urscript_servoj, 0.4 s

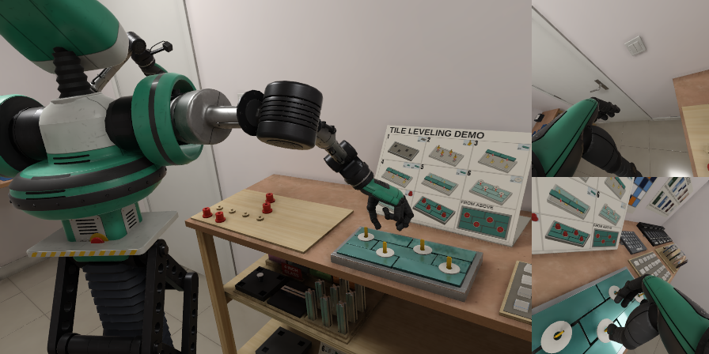R joints 83 126 -113 116 -142 64 -76, 159 -654 954, 0 -1 -100, -4 -100 1, 35, tips 15 21 124, 23 71 125, 6 72 125, -10 40 66, -21 39 59. L joints 86 19 -50 87 48 -106 47, 548 60 1294, 0 0 -100, -100 0 0, 96, tips 15 12 123, 21 -106 124, 4 -106 125, -13 -107 122, -28 -104 102. Torso joints 374. Base. Camera -705 -555 1412, 92 21 -33, 18 -97 -13
servoj([1.4564, 2.1935, -1.9679, 2.0197, -2.4708, 1.1219, -1.3336]) # right
rq_move(162) # right
set_thumb([0.015, 0.021, 0.124]) # right
set_index([0.023, 0.071, 0.125]) # right
set_middle([0.006, 0.072, 0.125]) # right
set_ring([-0.010, 0.040, 0.066]) # right
set_little([-0.021, 0.039, 0.059]) # right
servoj([1.5018, 0.3364, -0.8706, 1.5224, 0.8320, -1.8519, 0.8241]) # left
rq_move(0) # left
set_thumb([0.015, 0.012, 0.123]) # left
set_index([0.021, -0.106, 0.124]) # left
set_middle([0.004, -0.106, 0.125]) # left
set_ring([-0.013, -0.107, 0.122]) # left
set_little([-0.028, -0.104, 0.102]) # left
set_torso([0.374])
set_base([0.000, 0.000, 0.0000])

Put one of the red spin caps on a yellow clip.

servoj([1.4754, 2.0378, -1.9898, 2.1758, -2.5355, 1.2572, -1.2111]) # right
rq_move(157) # right
set_thumb([0.015, 0.020, 0.124]) # right
set_index([0.023, 0.072, 0.126]) # right
set_ring([-0.011, 0.040, 0.066]) # right
set_little([-0.020, 0.039, 0.060]) # right
servoj([1.4969, 0.3379, -0.8719, 1.5249, 0.8304, -1.8486, 0.8253]) # left
set_torso([0.376])
set_base([0.000, 0.000, 0.0003])
